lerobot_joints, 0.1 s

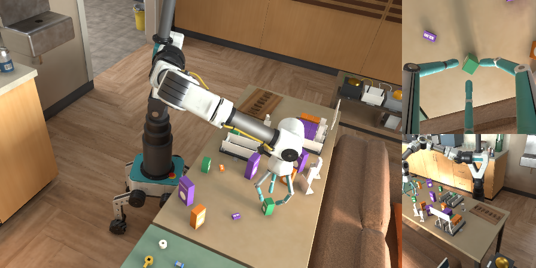R joints -11 118 -4 82 -59 71 150, 499 -564 884, 0 0 -100, 94 35 0, 48, tips 0 -30 199, 26 15 200, -26 15 199. Torso joints 238. Base. Camera 236 -1366 1781, 0 78 -63, 99 7 8
{"j1.pos": -11.2, "j2.pos": 117.5, "j3.pos": -3.7, "j4.pos": 82.4, "j5.pos": -59.4, "j6.pos": 70.7, "j7.pos": 150.4, "grip.pos": 27, "thumb_x.pos": 0.0, "thumb_y.pos": -30.2, "thumb_z.pos": 199.3, "index_x.pos": 26.2, "index_y.pos": 15.3, "index_z.pos": 199.5, "middle_x.pos": -26.3, "middle_y.pos": 14.9, "middle_z.pos": 199.4, "t1.pos": 237.9, "forward.pos": 0.0, "left.pos": 0.0, "turn_left.pos": 0.0}

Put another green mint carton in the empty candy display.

{"j1.pos": -12.3, "j2.pos": 116.5, "j3.pos": -4.1, "j4.pos": 82.9, "j5.pos": -59.8, "j6.pos": 68.4, "j7.pos": 151.6, "grip.pos": 27, "thumb_x.pos": 0.0, "thumb_y.pos": -30.3, "thumb_z.pos": 199.3, "index_x.pos": 26.8, "index_y.pos": 15.2, "index_z.pos": 199.5, "middle_x.pos": -26.4, "middle_y.pos": 15.1, "middle_z.pos": 199.3, "t1.pos": 237.8, "forward.pos": 0.0, "left.pos": -0.1, "turn_left.pos": 0.0}
